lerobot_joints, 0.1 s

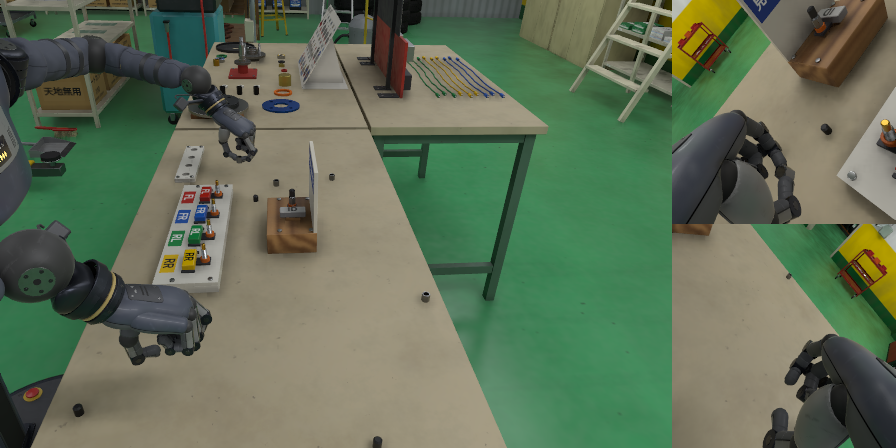R joints 95 107 -98 126 82 -48 6, 399 -419 124, 6 1 -100, 96 26 6, 15, tips 17 26 106, 17 68 108, 7 44 74, -10 40 66, -21 39 59. L joints 68 69 -77 108 75 -46 8, 542 271 72, 5 -3 -100, -83 55 -6, 3, tips 18 -33 106, 18 -58 108, 7 -44 64, -10 -41 58, -21 -40 52. Torso joints 653. Base. Camera 475 -926 621, 22 82 -52, 97 -24 3
{"right_j1.pos": 95.2, "right_j2.pos": 107.3, "right_j3.pos": -98.4, "right_j4.pos": 126.4, "right_j5.pos": 82.4, "right_j6.pos": -47.8, "right_j7.pos": 6.0, "right_grip.pos": 15, "right_thumb_x.pos": 17.2, "right_thumb_y.pos": 25.9, "right_thumb_z.pos": 106.2, "right_index_x.pos": 17.5, "right_index_y.pos": 67.6, "right_index_z.pos": 107.7, "right_middle_x.pos": 6.6, "right_middle_y.pos": 43.6, "right_middle_z.pos": 73.8, "right_ring_x.pos": -9.8, "right_ring_y.pos": 40.1, "right_ring_z.pos": 65.9, "right_little_x.pos": -21.2, "right_little_y.pos": 38.7, "right_little_z.pos": 59.2, "left_j1.pos": 68.5, "left_j2.pos": 68.7, "left_j3.pos": -76.8, "left_j4.pos": 108.2, "left_j5.pos": 75.3, "left_j6.pos": -45.6, "left_j7.pos": 7.7, "left_grip.pos": 3, "left_thumb_x.pos": 17.8, "left_thumb_y.pos": -33.5, "left_thumb_z.pos": 106.1, "left_index_x.pos": 18.4, "left_index_y.pos": -58.4, "left_index_z.pos": 107.9, "left_middle_x.pos": 6.7, "left_middle_y.pos": -43.9, "left_middle_z.pos": 64.1, "left_ring_x.pos": -9.6, "left_ring_y.pos": -41.1, "left_ring_z.pos": 57.6, "left_little_x.pos": -21.1, "left_little_y.pos": -39.9, "left_little_z.pos": 52.2, "t1.pos": 653.2, "forward.pos": 0.0, "left.pos": 0.0, "turn_left.pos": 0.0}

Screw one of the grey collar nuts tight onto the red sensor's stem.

{"right_j1.pos": 95.2, "right_j2.pos": 107.2, "right_j3.pos": -98.4, "right_j4.pos": 126.4, "right_j5.pos": 82.4, "right_j6.pos": -47.8, "right_j7.pos": 6.1, "right_grip.pos": 15, "right_thumb_x.pos": 17.2, "right_thumb_y.pos": 25.2, "right_thumb_z.pos": 107.0, "right_index_x.pos": 17.5, "right_index_y.pos": 67.5, "right_index_z.pos": 107.6, "right_middle_x.pos": 6.6, "right_middle_y.pos": 43.3, "right_middle_z.pos": 73.4, "right_ring_x.pos": -9.9, "right_ring_y.pos": 40.2, "right_ring_z.pos": 65.8, "right_little_x.pos": -21.0, "right_little_y.pos": 38.7, "right_little_z.pos": 59.2, "left_j1.pos": 69.2, "left_j2.pos": 67.9, "left_j3.pos": -76.0, "left_j4.pos": 112.7, "left_j5.pos": 79.2, "left_j6.pos": -47.5, "left_j7.pos": 2.1, "left_grip.pos": 0, "left_thumb_x.pos": 18.3, "left_thumb_y.pos": -37.2, "left_thumb_z.pos": 103.6, "left_index_x.pos": 19.7, "left_index_y.pos": -52.3, "left_index_z.pos": 104.4, "left_middle_x.pos": 6.7, "left_middle_y.pos": -44.9, "left_middle_z.pos": 63.4, "left_ring_x.pos": -10.6, "left_ring_y.pos": -41.9, "left_ring_z.pos": 56.1, "left_little_x.pos": -21.1, "left_little_y.pos": -40.8, "left_little_z.pos": 51.8, "t1.pos": 653.2, "forward.pos": -0.2, "left.pos": 0.0, "turn_left.pos": 0.0}
